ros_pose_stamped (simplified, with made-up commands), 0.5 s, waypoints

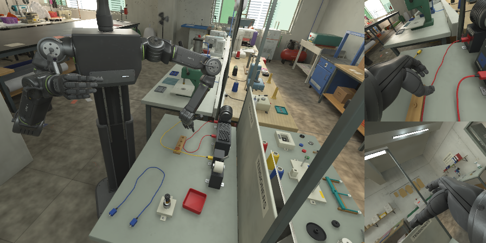R 465 -78 594, 21 98 2, 92 -20 33, 81, tips 13 -10 103, 18 89 104, 3 90 105, -11 90 102, -24 88 86. L 146 444 99, 9 38 -92, 98 -18 2, 33, tips 13 -17 104, 18 -62 105, 3 -62 105, -11 -61 102, -23 -64 92. Base. Camera 1001 -85 798, -74 39 -54, 42 90 8
right_pose: {position: {x: 0.4650, y: -0.0780, z: 0.5938}, orientation: {x: -0.464, y: -0.525, z: -0.622, w: 0.350}}
right_gripper: {position: 0.0806}
right_thumb: {thumb_x: 0.0125, thumb_y: -0.0103, thumb_z: 0.1033}
right_index: {index_x: 0.0178, index_y: 0.0890, index_z: 0.1043}
right_middle: {middle_x: 0.0033, middle_y: 0.0896, middle_z: 0.1053}
right_ring: {ring_x: -0.0106, ring_y: 0.0899, ring_z: 0.1022}
right_little: {little_x: -0.0236, little_y: 0.0879, little_z: 0.0858}
left_pose: {position: {x: 0.1461, y: 0.4444, z: 0.0990}, orientation: {x: -0.751, y: -0.630, z: -0.157, w: 0.118}}
left_gripper: {position: 0.0327}
left_thumb: {thumb_x: 0.0128, thumb_y: -0.0166, thumb_z: 0.1041}
left_index: {index_x: 0.0176, index_y: -0.0617, index_z: 0.1050}
left_middle: {middle_x: 0.0035, middle_y: -0.0622, middle_z: 0.1050}
left_ring: {ring_x: -0.0109, ring_y: -0.0615, ring_z: 0.1024}
left_little: {little_x: -0.0233, little_y: -0.0637, little_z: 0.0919}
base: {forward: 0.0000, left: 0.0000, turn_left: 0.000}

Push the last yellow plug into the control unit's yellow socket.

right_pose: {position: {x: 0.4652, y: -0.0781, z: 0.5938}, orientation: {x: -0.464, y: -0.525, z: -0.622, w: 0.350}}
left_pose: {position: {x: -0.0780, y: 0.4702, z: 0.0737}, orientation: {x: -0.546, y: -0.824, z: -0.078, w: 0.132}}
left_thumb: {thumb_x: 0.0127, thumb_y: -0.0168, thumb_z: 0.1041}
left_index: {index_x: 0.0177, index_y: -0.0617, index_z: 0.1051}
left_middle: {middle_x: 0.0034, middle_y: -0.0616, middle_z: 0.1049}
left_ring: {ring_x: -0.0109, ring_y: -0.0617, ring_z: 0.1024}
left_little: {little_x: -0.0230, little_y: -0.0631, little_z: 0.0917}
base: {forward: 0.0000, left: -0.0001, turn_left: 0.000}
